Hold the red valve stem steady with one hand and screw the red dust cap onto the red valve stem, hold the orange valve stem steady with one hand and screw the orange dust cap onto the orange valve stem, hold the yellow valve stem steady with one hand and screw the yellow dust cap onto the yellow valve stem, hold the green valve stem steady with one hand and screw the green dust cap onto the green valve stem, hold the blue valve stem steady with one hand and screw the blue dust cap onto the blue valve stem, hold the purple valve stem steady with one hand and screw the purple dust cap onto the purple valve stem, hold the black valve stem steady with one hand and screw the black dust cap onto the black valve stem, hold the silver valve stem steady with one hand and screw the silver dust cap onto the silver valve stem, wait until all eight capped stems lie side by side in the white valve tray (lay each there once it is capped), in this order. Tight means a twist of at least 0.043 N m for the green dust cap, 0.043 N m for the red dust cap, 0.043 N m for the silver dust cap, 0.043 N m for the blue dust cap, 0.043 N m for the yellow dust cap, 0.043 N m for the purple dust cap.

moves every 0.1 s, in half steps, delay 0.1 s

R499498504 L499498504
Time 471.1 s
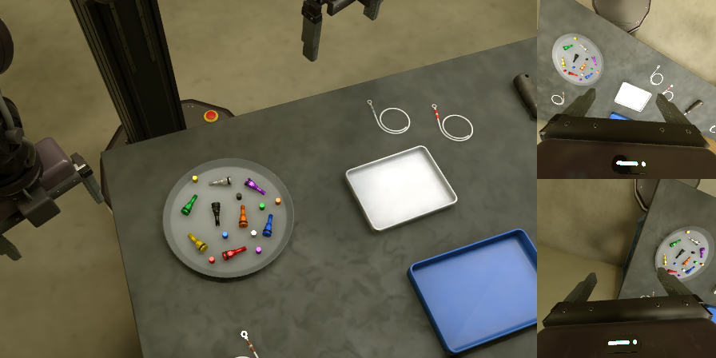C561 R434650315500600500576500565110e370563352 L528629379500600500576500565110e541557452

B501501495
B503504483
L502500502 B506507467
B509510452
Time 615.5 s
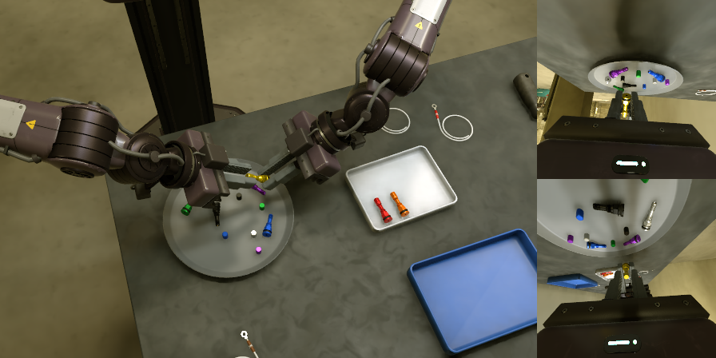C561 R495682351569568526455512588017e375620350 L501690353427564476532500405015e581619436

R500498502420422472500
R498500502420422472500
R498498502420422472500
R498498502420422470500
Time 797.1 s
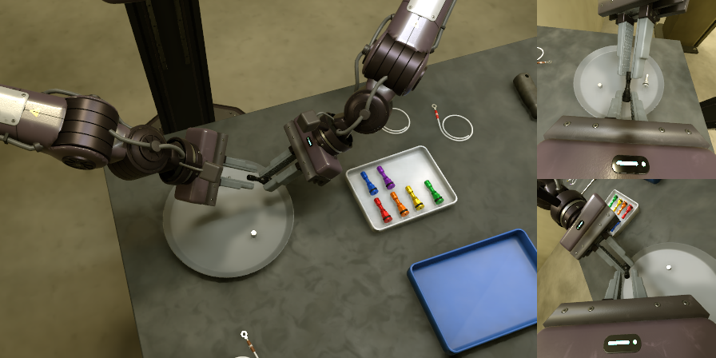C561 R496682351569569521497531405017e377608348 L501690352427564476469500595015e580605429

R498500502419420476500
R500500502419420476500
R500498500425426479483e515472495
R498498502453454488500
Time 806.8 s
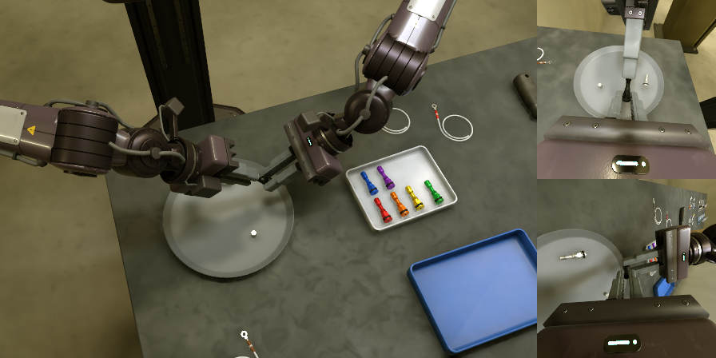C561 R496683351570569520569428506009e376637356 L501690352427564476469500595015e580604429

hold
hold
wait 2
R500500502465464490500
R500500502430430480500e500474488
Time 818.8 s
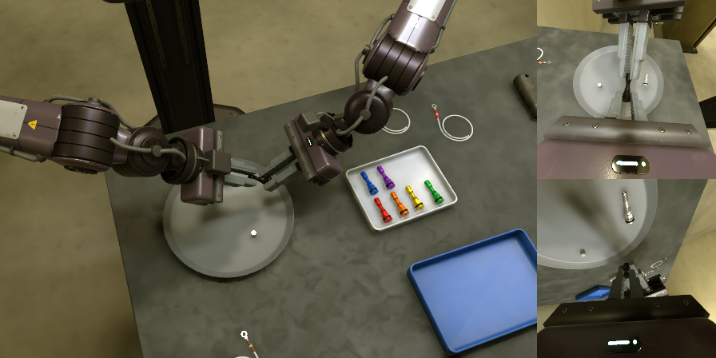C561 R497683351570569520516458589009e375631354 L501690352427564477469500595015e580604429

R498500502581580523500
R500498502581578523500
R500498502575574521500e509518506
R500498502546546514500
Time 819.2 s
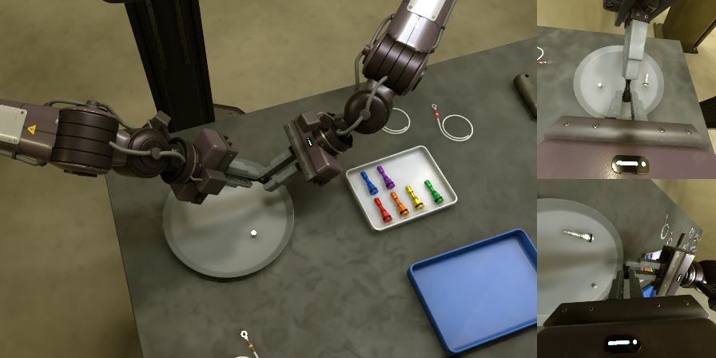C561 R496683351570569521564428525009e376636356 L501690352427564476469500595015e580604429

R498498502515516505500
hold
hold
R500500502500500500515
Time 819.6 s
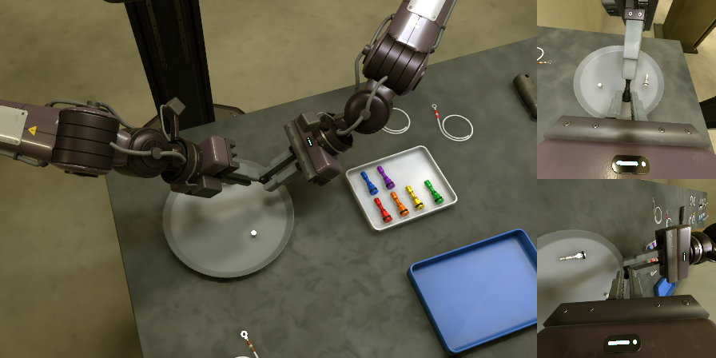C561 R496683351569569520570428506009e376637356 L501690352427564476469500595015e580604429

R500500502500500500511
hold
R498498502
hold
R494492501
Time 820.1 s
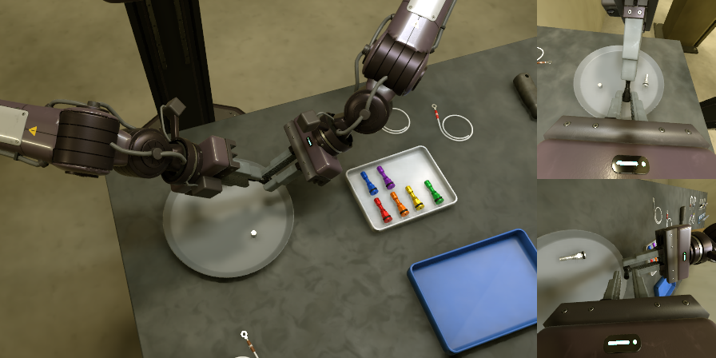C561 R496683351569569520570428506020e376637356 L501690352427564476469500595015e580604429

R488488498
R480482497
R476478496498498500500 L500498502500498500500
R485486495492492501500 L509498504509492497500
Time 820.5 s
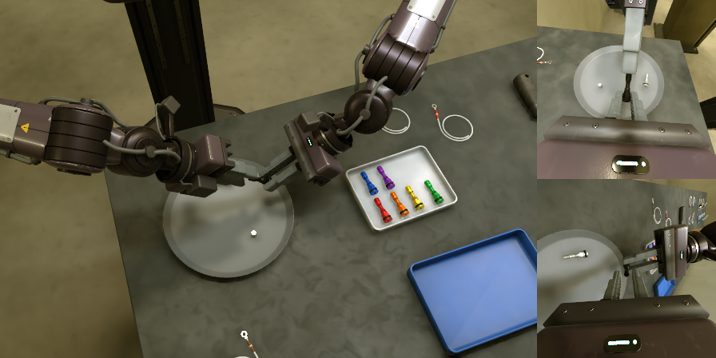C561 R493680350569569520570428506020e373635357 L501690352427564476468500595015e580604429

R495500493481482505500 L523500508519484493500
R502512490466466510500 L549500513535470486500
R504518487451450514500 L572500519550452480500
R505522485442432518500 L589502524559434474500
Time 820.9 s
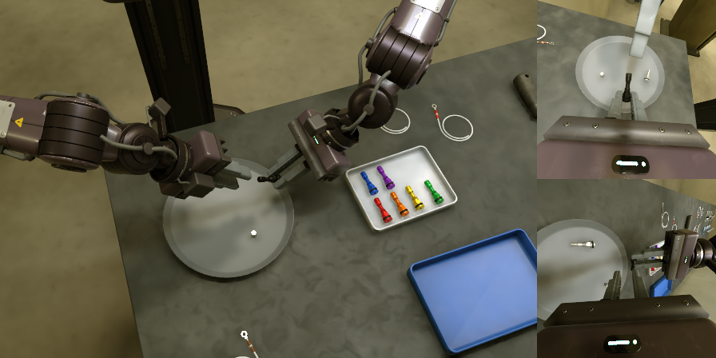C561 R493681348562576519569436534020e379631352 L510690354437574478451484586015e581601433

R503524480439420522500e578448461 L599504528560424470500
R504522476441414524500e587442465 L605504529557416467500
R504522476446410527500e594446474 L607506529549410464500
R503522480456406529500e603422480 L607510529539410462500
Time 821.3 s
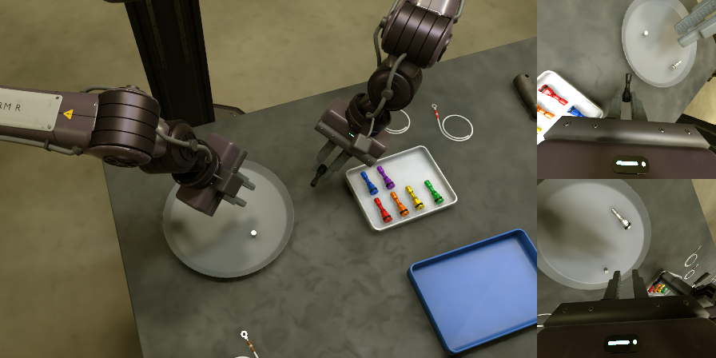C561 R494686343538592512535474590020e398619345 L532691360467593486409472530015e581597434

R503522480462404530500e607400491 L605512529529416462500e493484483
R502520476470410529500e609410505 L599512528520432469500
R502518476479418529500e603440516 L589510526512452476500
R504516478486438522500e584470521 L568510520506474487500
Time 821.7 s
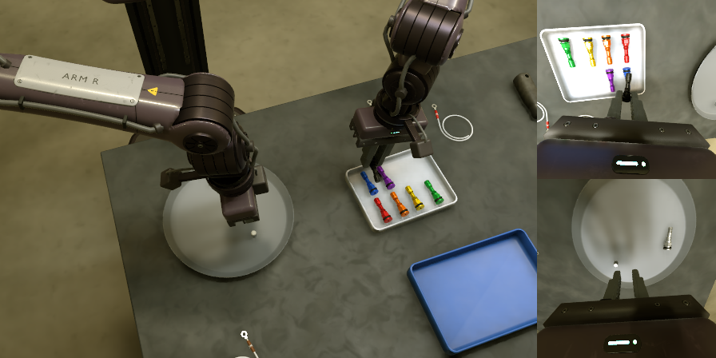C561 R495692338510599504469500595020e421601345 L555694366497600494404495471015e581595434

R505516483493460515500 L547506512501490494500
R502512488497480508500 L523502508
R501506494 L506498503
hold
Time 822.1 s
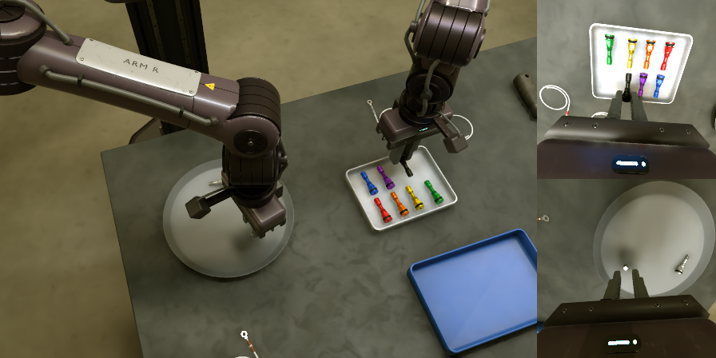C561 R497695334499600500445500583020e429600348 L564696368501600496407499464015e582595436

R498500502
R498500502
hold
hold
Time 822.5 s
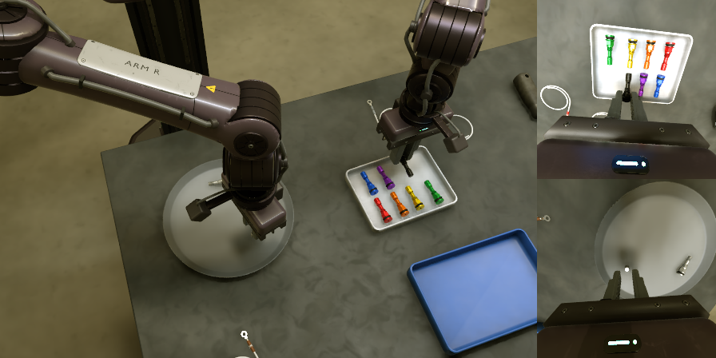C561 R497695333500600500445500583020e429600348 L564695368501600496407500464015e582595436

hold
L498498502
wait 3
R496498501
hold
hold
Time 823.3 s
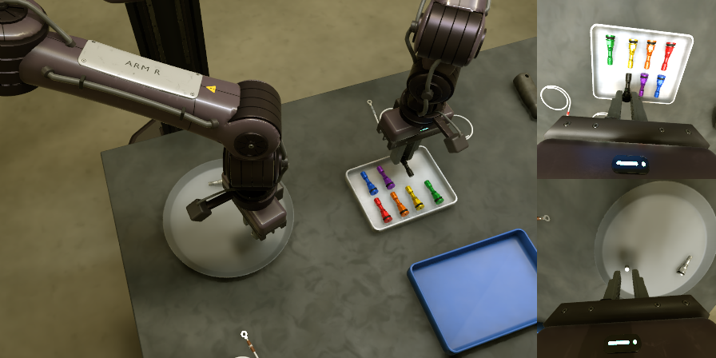C561 R497695333500600500445500583020e429600348 L564695368501600496407500464015e582595436

hold
R498502502 L498502502
R496506501 L498506502
R495514503 L498514502
R493522503 L498520502
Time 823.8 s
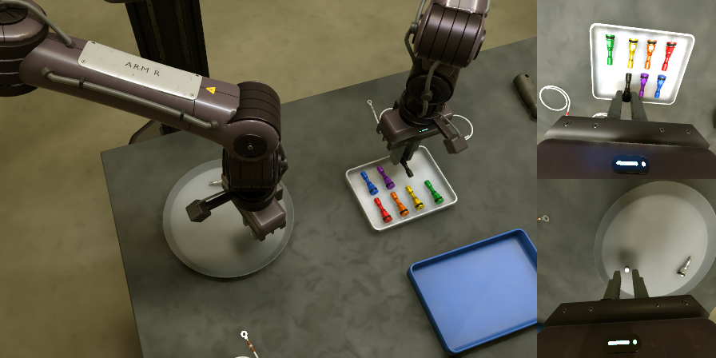C561 R497696333500600500445500583020e429601348 L564697368501600496407500464015e582596435

R496524501 L498524502
R496522499 L498522502
R498516502 L498516502e501518496
R497510504500500500480 L498508502500500500515e499518494
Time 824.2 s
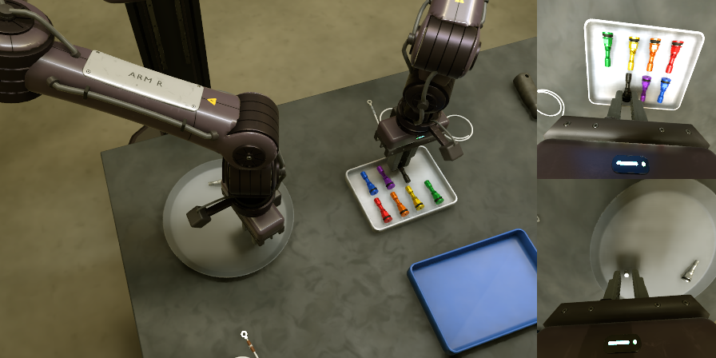C561 R496702333500600500445500583020e429604348 L564702368501600496407500464015e582599434

L497502504500500498506e499508494
hold
hold
hold
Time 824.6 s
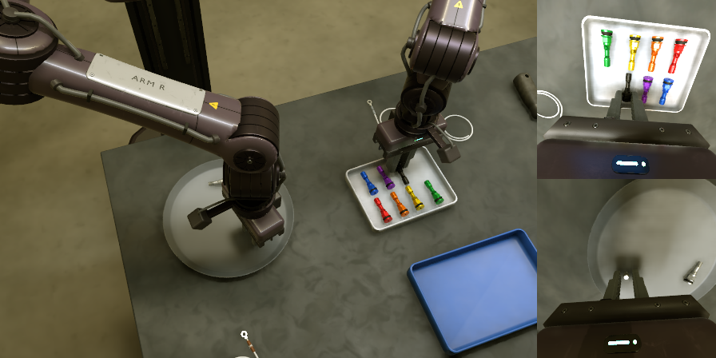C561 R496703334499600500445500583016e430604348 L564703368502600496407500464029e582600434

hold
L498496502
R498488502 L498486502
R496476501 L498474502
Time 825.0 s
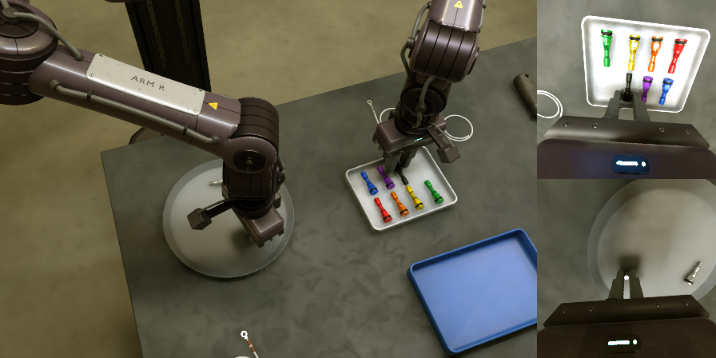C561 R496703334499600500445500583009e430604348 L564703368502600496407500464021e582599435

R496462501500498498500 L494458501500498500500
R493454503501492496500 L486448500500492500505
R487458504501474492500 L464458498500480502500
R481472507502454486500 L438478497502464502500
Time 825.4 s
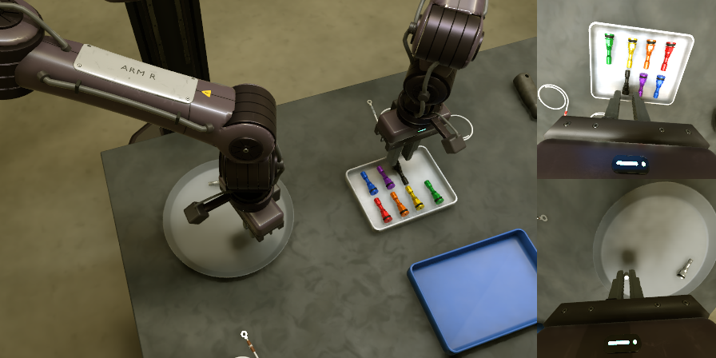C561 R496694334502600500440501580009e424598347 L562694368502600496409500459021e582597436

R472480507502430478500 L406490491502444502500
R466484510499412471500e411478488 L382498487502430502500e474502426
R461482511494404464500e402478493 L370502489502422502500e466504419
R461480513489400461500e400482501 L366502490502418502500e455508409
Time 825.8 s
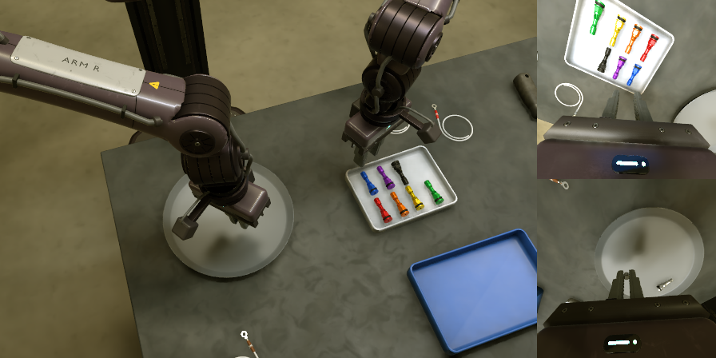C561 R490690335518598506407515535009e405593344 L540692365501600497436499423026e577598422

R461480513481402460500e403486507 L364504490502418502500e442500404
R461480513475404459500 L366506488502420502500e432500405
R463478514469406456500 L368508489502430502500e421496409
R463480514465408455500 L370510489502442502500e411490415
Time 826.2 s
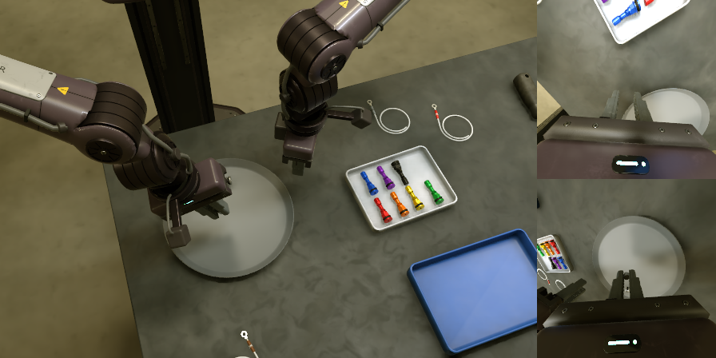C561 R481686338541590513419543460009e383590347 L510694363501600499491499400026e562597401

R461480511459412454500 L386508490500460502500e411492429
R461478511454416451500 L410506494500478500500e426502448
R467480514453426453500e423532533 L442504496
R471482513458438460500e434546531 L470502499500498502500
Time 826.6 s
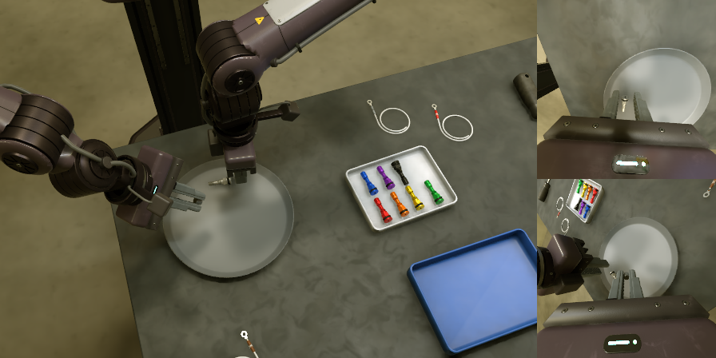C561 R473681340561577520480539410009e365593354 L486696360501600500517500401026e546597389

R481488507468458472500 L488498500
R491492505479474482500
R497496506489486492500 L504500503
hold
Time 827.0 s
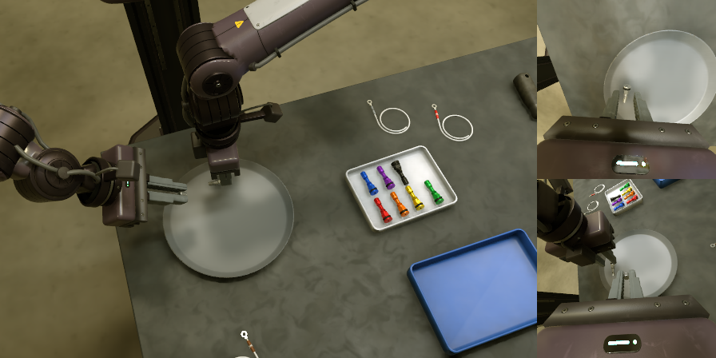C561 R469679341569568523513520403009e359596358 L484696360500600500518500402026e545597388

hold
hold
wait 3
R504498503 L504498503
R506498503
